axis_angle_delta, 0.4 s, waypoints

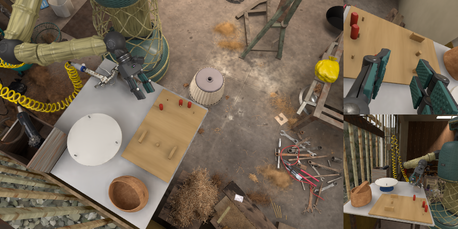R 735 172 140, 67 46 -58, 70 -65 29, 44. Base. Camera 1184 279 1054, -35 1 -94, 2 100 0

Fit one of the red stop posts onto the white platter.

position: -0.3 4.1 -2.3; rotation: 0.36 0.85 -0.39 17.3
base: 0.0 0.0 0.0
